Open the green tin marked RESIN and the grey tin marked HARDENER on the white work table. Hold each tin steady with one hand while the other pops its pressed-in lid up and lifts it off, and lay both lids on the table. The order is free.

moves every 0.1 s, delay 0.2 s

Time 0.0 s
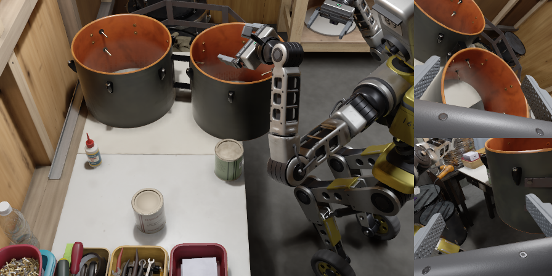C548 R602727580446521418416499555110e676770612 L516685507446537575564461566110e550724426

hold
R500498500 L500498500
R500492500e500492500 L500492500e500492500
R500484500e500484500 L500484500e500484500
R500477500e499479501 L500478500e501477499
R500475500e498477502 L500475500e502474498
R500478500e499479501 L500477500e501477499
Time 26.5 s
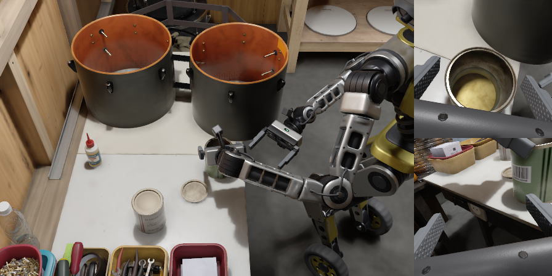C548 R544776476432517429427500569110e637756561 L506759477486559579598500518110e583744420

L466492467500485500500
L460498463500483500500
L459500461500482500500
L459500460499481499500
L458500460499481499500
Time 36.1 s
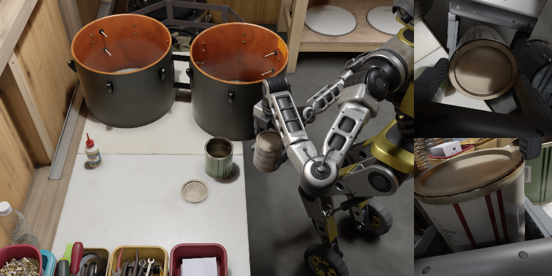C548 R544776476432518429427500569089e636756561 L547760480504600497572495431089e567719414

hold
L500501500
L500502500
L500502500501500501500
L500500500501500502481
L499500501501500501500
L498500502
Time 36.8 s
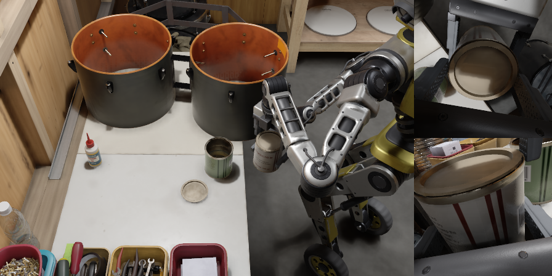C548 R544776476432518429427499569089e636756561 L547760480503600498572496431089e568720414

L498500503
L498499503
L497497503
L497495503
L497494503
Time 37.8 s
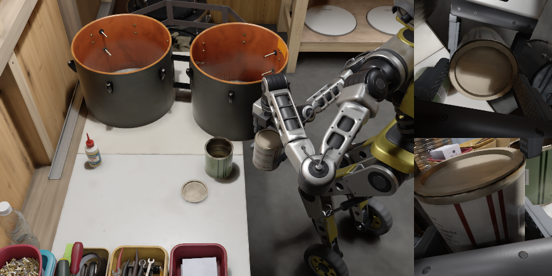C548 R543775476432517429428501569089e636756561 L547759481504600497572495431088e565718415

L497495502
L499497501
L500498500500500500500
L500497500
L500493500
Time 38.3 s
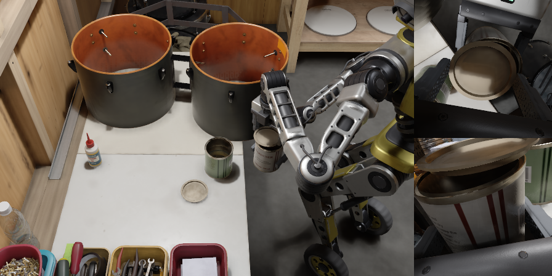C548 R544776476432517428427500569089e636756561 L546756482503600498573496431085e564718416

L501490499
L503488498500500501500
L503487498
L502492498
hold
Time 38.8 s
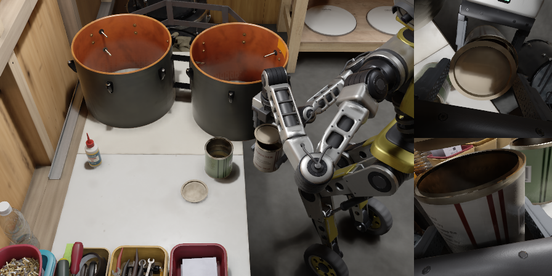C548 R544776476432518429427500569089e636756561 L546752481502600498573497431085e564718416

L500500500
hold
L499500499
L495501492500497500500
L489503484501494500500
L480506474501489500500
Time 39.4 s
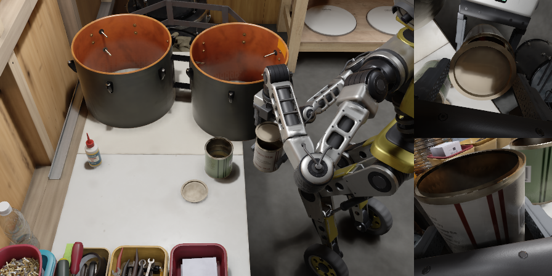C548 R544776476432518429427500569089e636756561 L546750481502600498573497432085e565719416

L474509465500486500500e524508489
L471512461500485500500e523500488
L471516461500486501500e520502491
L472522463500488501500
L473528465500489501500
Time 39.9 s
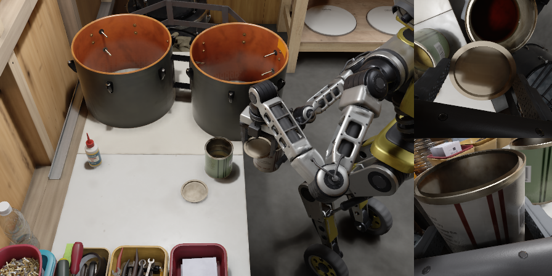C548 R544776476432518429427500569089e636756561 L532756462503600500588498452085e577724411

L474532467500490501500e509509500
L474533468500491501500e504508502
L474533468500492501500
L474532468500492501500
L476531471500492501500
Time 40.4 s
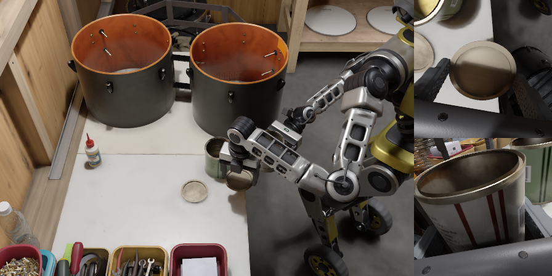C548 R544776476432518429427500569089e636756561 L519771445503600502595498468085e581727411

L480529476500493501500
L486523484
L492518492500498501500
L497512498
L499507500
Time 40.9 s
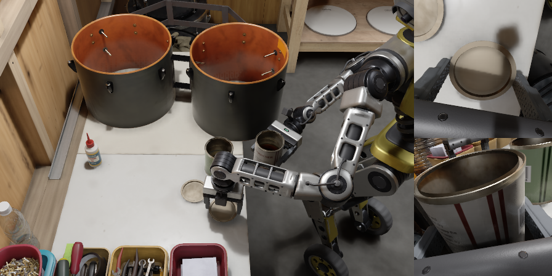C548 R544776476432518429427500569089e636756561 L509787432502600502598498479085e577728412

L500503500
L500501501
hold
hold
L500501500500500500525
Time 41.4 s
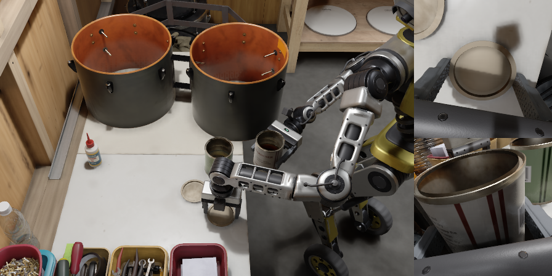C548 R544776476432518429427500569089e636756561 L509789432501600502598499480085e577729413

hold
hold
hold
L500498500
L500492500
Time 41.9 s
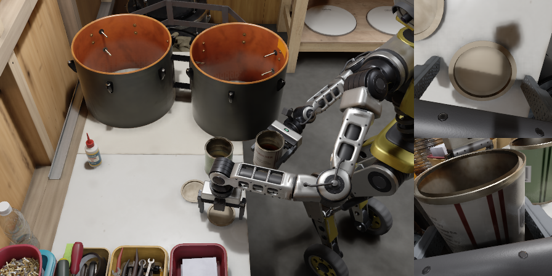C548 R544776476432518429427500569089e636756561 L509790432501600502598499480110e577729413

L502485502
L507477508501500500500
L512471516504500500500
L518469525508501499500
L523470532511501498500
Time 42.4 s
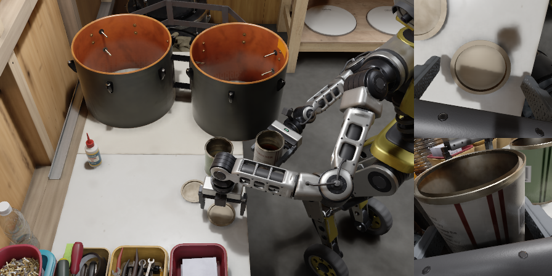C548 R544776476432518428427500569089e636756561 L511782434501600504598500480110e580728411

L525470535512501497500
L526470536513501496500
L526470536513500496500
L526471535513500497500e505505501
L525474533514501497500e507500498
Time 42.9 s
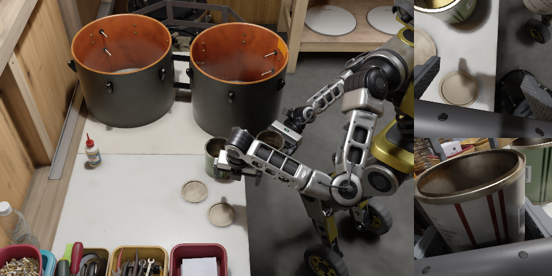C548 R544776476432518429427500569089e636756561 L523765452505597524598500478110e584732411

L524479530515501496500e507503500
L521486526516501495500
L519492523517501496500
L519495521517501496500
L519495520517501496500
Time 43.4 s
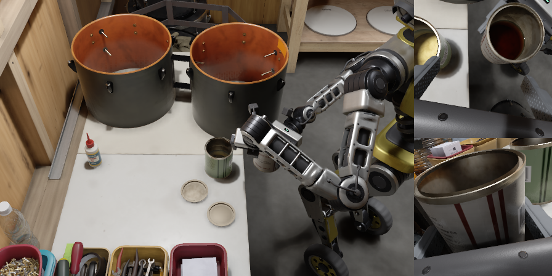C548 R544776476432518429427500569089e636756561 L537754469512585552597500477110e590736412

L518495519517501495500
L517496517516501496500
L513497513512500497500
L508497509508500498500
L504499504
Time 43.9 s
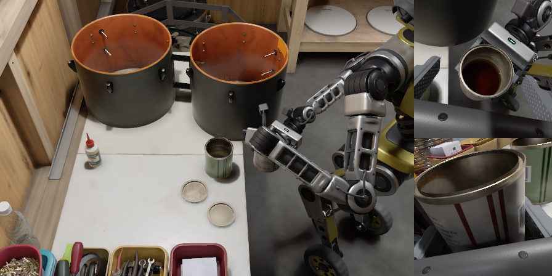C548 R544776476432518429427500569089e636756561 L546751479518565573597500476110e598745416

hold
L500500500501500500500
hold
L500500500
hold
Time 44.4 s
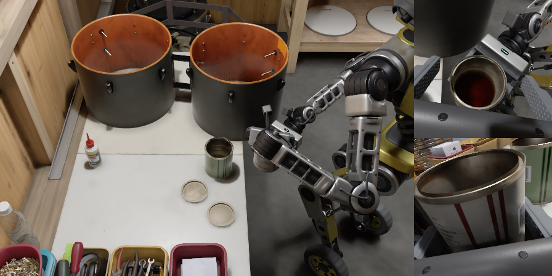C548 R544776476432518429427500569089e636756561 L547751480519562576597500476110e599746417

L501505501
L501511502
L501518503
L501523504
L501525505
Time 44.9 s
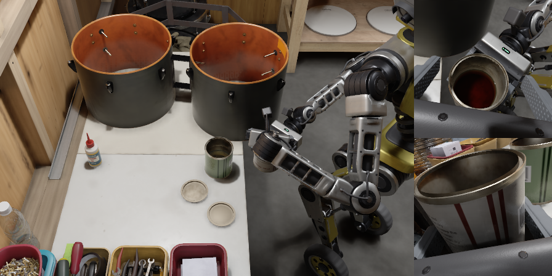C548 R544776476432518429427500569089e636756561 L548756481519562576597500475110e601747418

L501525505500500500493
L501520504
L500513503
L500506501499500500500
L500502500
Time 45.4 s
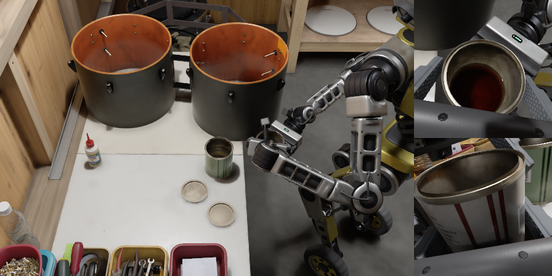C548 R544776476432518429427500569089e636756561 L548767483519562576597500475103e604750420

hold
hold
L501500500500500500460
L501500500500500500460
L500500500500500500460
L499499500500500500490
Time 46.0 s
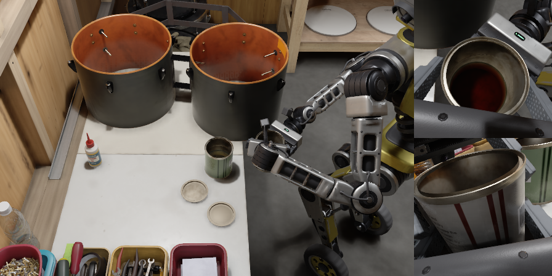C548 R544776476432518429427500569089e636756561 L548768483519562576597500475090e604750420

L500499500500500500490
L500500500500500500490
L500500500
hold
hold
hold
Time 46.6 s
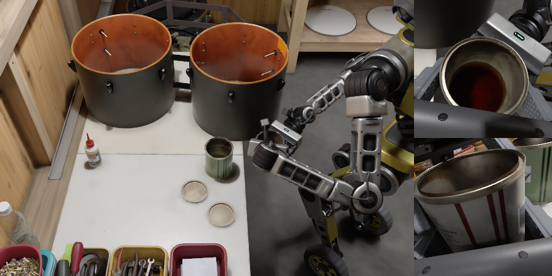C548 R544776476432518429427500569089e636756561 L548768483520563576597500475091e604750420

hold
R501499500500500500521
hold
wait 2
L498499497501499500500
L495499493501498500500
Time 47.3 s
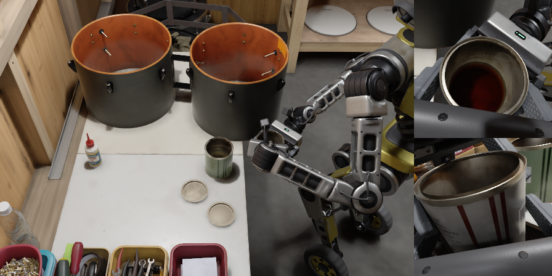C548 R544776476432518429427500569110e637756560 L548768483520563575597500475091e604750420

L489499486500496500500
L482499478500493500500
L477499472500491500500
L473499469500489500500
R502500502 L469499467500487500500
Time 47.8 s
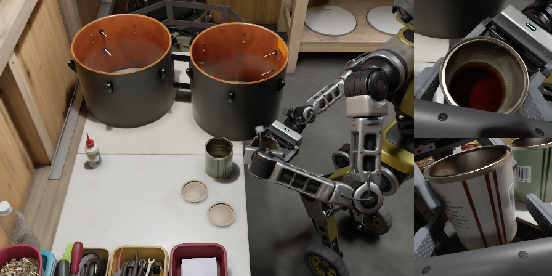C548 R544776476432518429427500569110e637756560 L541768474512562578599500485091e604749419

R505499505 L466499465500486500500
R509498510 L464498465499484501500
R513496514 L463498465499483501500
R516496517 L462498464500483500500
R516495517 L461498464500483500500
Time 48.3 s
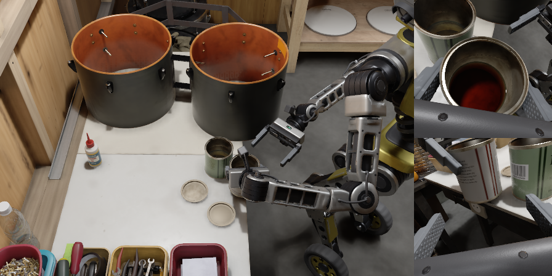C548 R548775480432518429427500569110e643760563 L522767455490562577599500513091e598746418

R516495516 L460498467500483500500
R516496515 L458498472500483500500
R513497514 L455498478499483500500
R509497510 L451498484499483500500
R505498505 L449498488500483500500
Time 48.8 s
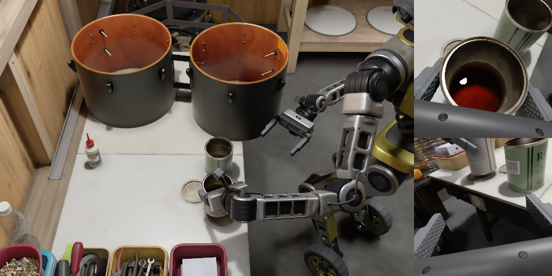C548 R557773489432518429428500569110e653765569 L497767437465562570589499546091e587742417

L448497490500483501500
L448497490499483501500
L448498490499482500500
L449498490500483500500
L452499491500484500500
